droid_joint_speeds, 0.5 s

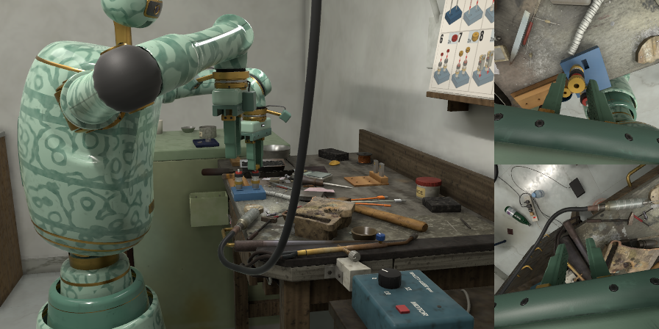R joints 123 65 -88 131 -113 123 -144, 386 -260 198, 0 0 -100, 19 98 0, 28. L joints 106 33 -91 120 -123 108 25, 427 101 89, -1 0 -100, -46 -89 0, 31. Torso joints 217. Base. Camera 431 -1193 376, -2 98 -22, 100 1 -2

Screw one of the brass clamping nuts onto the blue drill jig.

[0.00, 0.00, 0.00, 0.00, 0.00, 0.00, 0.00, 0.75, -0.25, -0.01, 0.28, 0.00, -0.28, 0.34, 1.99, 0.72, 0.000, 0.000, 0.000, 0.000]
